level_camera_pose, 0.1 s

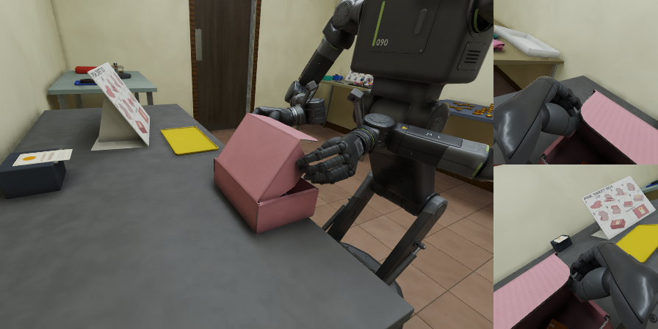R 25 218 675, -55 42 -72, -83 -22 51, 1, tips 15 38 124, 22 57 126, 4 51 125, -13 58 121, -27 49 109. L 130 215 471, -91 42 -3, 7 22 97, 2, tips 16 -38 124, 22 -58 126, 4 -51 125, -12 -62 121, -27 -51 110. Base. Camera 1143, 2 43 90, 100 -5 0
R506554419445542428417478551001t500500500i500500500m500500500r500500500l500500500 L533554368409542497507522597002t500500500i500500500m500500500r500500500l500500500 B500500500

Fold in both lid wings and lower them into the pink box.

R506561417443536426418473550000t498512496i499488496m500497499 L531561369407536497507527596000t498490497i499513495m500501499l500499500
